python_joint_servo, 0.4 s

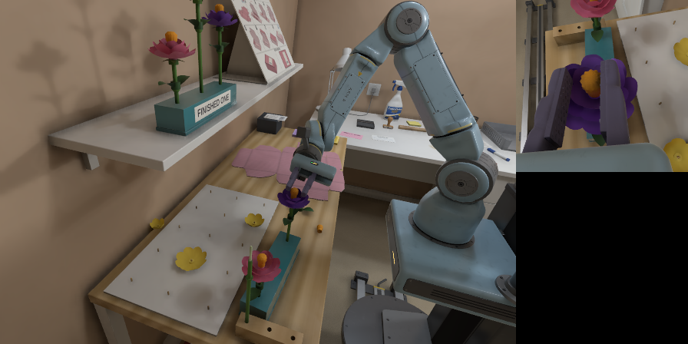R joints 25 34 40 129 77 55 -1, 468 225 203, 13 94 -31, 99 -9 14, 25. Torso joints 481. Base. Camera 390 753 535, 25 -83 -50, -95 -32 6
arm.servo_j([0.439, 0.601, 0.701, 2.255, 1.344, 0.960, -0.018])
arm.gripper.move(0.025)
torso.move(0.481)
base.move(0.000, 0.000, 0.000)

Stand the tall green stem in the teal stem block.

arm.servo_j([0.450, 0.582, 0.701, 2.242, 1.312, 0.973, 0.019])
